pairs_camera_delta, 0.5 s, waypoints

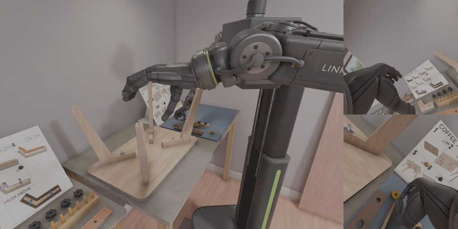R 57 43 1295, 3 93 38, -87 -16 47, 9, tips 14 23 91, 15 53 92, 6 37 54, -9 35 48, -18 34 44. L -46 -19 365, -50 74 45, 83 55 1, 67, tips 12 1 105, 17 -79 106, 3 -79 105, -11 -79 102, -23 -80 90. Base. Camera 605, -1 -92 -39

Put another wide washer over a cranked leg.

R: position x=-120 y=+1 z=-173 rotation rx=-11.8 ry=-3.8 rz=-15.3 grip=-9 thumb thumb_x=+0 thumb_y=+4 thumb_z=-2 index index_x=+1 index_y=-5 index_z=-2 middle middle_x=+0 middle_y=+0 middle_z=+1 ring ring_x=+0 ring_y=+0 ring_z=+0 little little_x=+0 little_y=+0 little_z=+0 | L: position x=-1 y=+0 z=+0 grip=+1 thumb thumb_x=+0 thumb_y=+0 thumb_z=+0 index index_x=+0 index_y=+0 index_z=+0 ring ring_x=+0 ring_y=+0 ring_z=+0 little little_x=+0 little_y=+0 little_z=+0 | base forward=+0 left=+0 turn_left=+0.0
